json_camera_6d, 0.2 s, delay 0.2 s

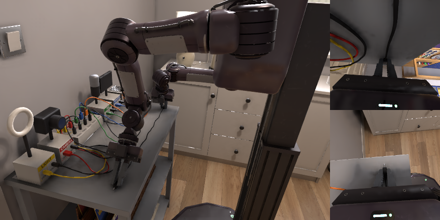R -6 -21 1259, 6 62 78, 97 15 -20, 11. L -156 231 746, -21 93 -30, 97 16 -20, 11. Base. Camera 567, 5 -89 -45
{"right": {"position": [-0.006, -0.021, 1.259], "rotation": [0.246, -0.767, 0.592, 0.967, 0.155, -0.201], "gripper": 0.011}, "left": {"position": [-0.156, 0.231, 0.746], "rotation": [0.143, 0.333, 0.932, 0.967, 0.155, -0.204], "gripper": 0.011}, "base": [0.000, 0.000, 0.000]}

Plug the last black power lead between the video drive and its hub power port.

{"right": {"position": [-0.007, -0.031, 1.254], "rotation": [0.237, -0.767, 0.596, 0.970, 0.149, -0.194], "gripper": 0.000}, "left": {"position": [-0.157, 0.212, 0.743], "rotation": [0.107, 0.285, 0.953, 0.973, 0.166, -0.159], "gripper": 0.000}, "base": [0.000, 0.000, 0.000]}
